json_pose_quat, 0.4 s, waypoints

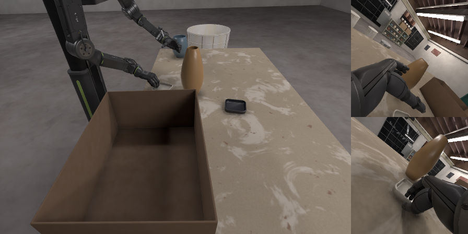R 328 -37 18, 38 -2 -93, 90 -22 37, 13, tips 13 26 105, 18 51 106, 3 53 105, -10 54 102, -23 55 92. L 422 74 215, -11 -99 -9, -99 11 2, 81, tips 13 10 103, 18 -89 104, 3 -89 105, -11 -90 102, -24 -88 86. Camera 543 -1051 572, -8 78 -62, 100 7 -4
{"right": {"position": [0.328, -0.037, 0.018], "rotation": [0.127, 0.769, 0.610, 0.145], "gripper": 0.013, "thumb": [0.013, 0.026, 0.105], "index": [0.018, 0.051, 0.106], "middle": [0.003, 0.053, 0.105], "ring": [-0.010, 0.054, 0.102], "little": [-0.023, 0.055, 0.092]}, "left": {"position": [0.422, 0.074, 0.215], "rotation": [0.507, 0.496, -0.544, 0.448], "gripper": 0.081, "thumb": [0.013, 0.010, 0.103], "index": [0.018, -0.089, 0.104], "middle": [0.003, -0.089, 0.105], "ring": [-0.011, -0.090, 0.102], "little": [-0.024, -0.088, 0.086]}}

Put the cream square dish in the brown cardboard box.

{"right": {"position": [0.327, -0.037, 0.018], "gripper": 0.002, "thumb": [0.013, 0.027, 0.105], "index": [0.018, 0.042, 0.105], "middle": [0.003, 0.045, 0.105], "ring": [-0.010, 0.044, 0.102], "little": [-0.023, 0.047, 0.092]}, "left": {"position": [0.421, 0.074, 0.215], "rotation": [0.506, 0.496, -0.545, 0.448]}}
